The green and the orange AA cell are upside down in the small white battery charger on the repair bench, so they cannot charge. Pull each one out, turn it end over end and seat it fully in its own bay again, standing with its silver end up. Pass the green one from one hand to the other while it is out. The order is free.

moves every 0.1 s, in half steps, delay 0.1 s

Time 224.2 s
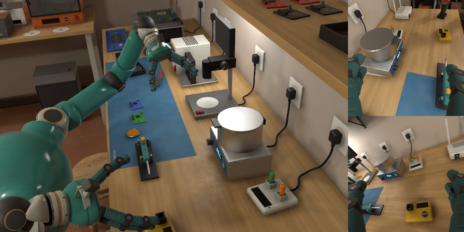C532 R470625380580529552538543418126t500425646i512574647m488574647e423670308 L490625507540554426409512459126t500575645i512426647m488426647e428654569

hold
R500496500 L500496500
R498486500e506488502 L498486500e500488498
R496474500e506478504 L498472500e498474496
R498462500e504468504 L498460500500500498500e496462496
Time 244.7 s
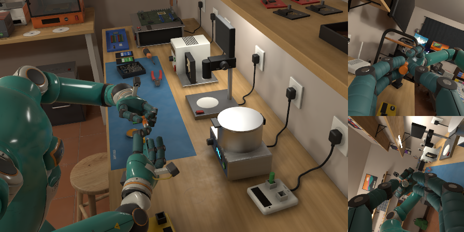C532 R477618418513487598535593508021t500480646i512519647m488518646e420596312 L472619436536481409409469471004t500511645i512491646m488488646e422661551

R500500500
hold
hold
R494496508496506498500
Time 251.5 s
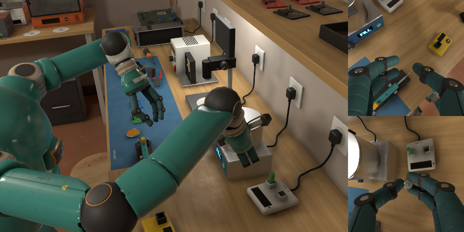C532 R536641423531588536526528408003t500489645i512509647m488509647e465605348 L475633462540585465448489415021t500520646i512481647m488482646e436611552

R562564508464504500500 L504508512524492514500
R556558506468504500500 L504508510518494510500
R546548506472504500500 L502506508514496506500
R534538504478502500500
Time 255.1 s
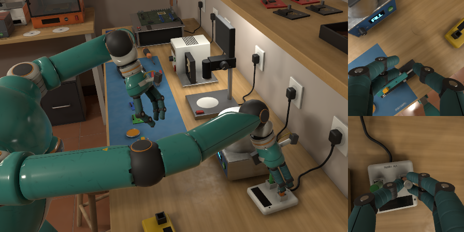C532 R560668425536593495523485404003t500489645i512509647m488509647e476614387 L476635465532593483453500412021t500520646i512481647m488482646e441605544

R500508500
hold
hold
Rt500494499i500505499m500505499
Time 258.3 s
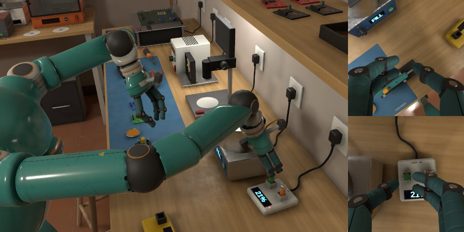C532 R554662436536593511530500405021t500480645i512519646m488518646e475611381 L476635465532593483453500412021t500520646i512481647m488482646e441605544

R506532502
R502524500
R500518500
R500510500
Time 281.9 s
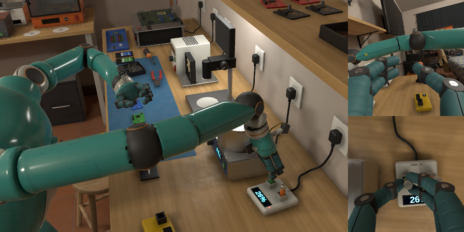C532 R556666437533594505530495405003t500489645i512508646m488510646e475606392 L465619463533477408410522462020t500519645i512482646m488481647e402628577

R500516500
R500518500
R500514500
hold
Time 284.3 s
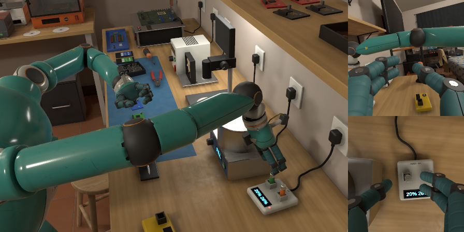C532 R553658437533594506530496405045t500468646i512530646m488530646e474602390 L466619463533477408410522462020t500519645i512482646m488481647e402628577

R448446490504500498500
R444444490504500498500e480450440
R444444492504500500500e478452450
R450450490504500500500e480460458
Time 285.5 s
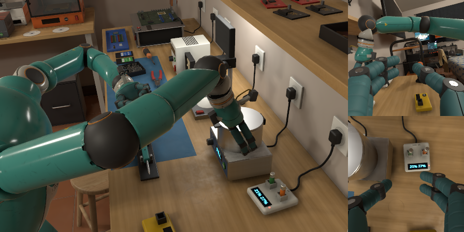C532 R533637434536593511530500405045t500468646i512530646m488530646e467584368 L466619463533477408410522462020t500519645i512482646m488481647e402628577

hold
hold
hold
hold
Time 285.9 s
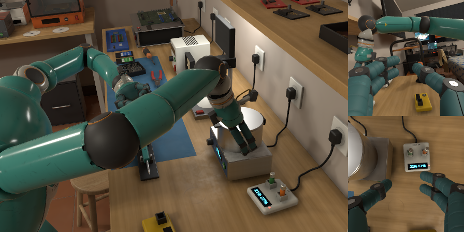C532 R533637434536593511530500405045t500468646i512530646m488530646e467584368 L465619463533477408410522462020t500519645i512482646m488481647e402628577

hold
hold
hold
hold
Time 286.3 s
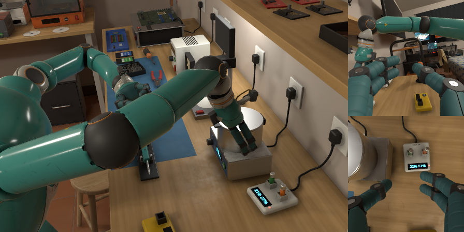C532 R533637434536593511530500405045t500468646i512530646m488530646e467584368 L465619463533477408410522462020t500519645i512482646m488481647e402628577

hold
hold
hold
hold
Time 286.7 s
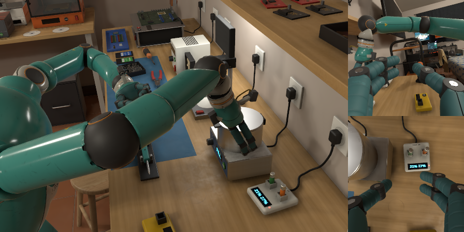C532 R533637434536593511530500405045t500468646i512530646m488530646e467584368 L465619463533477408410522462020t500519645i512482646m488481647e402628577

done
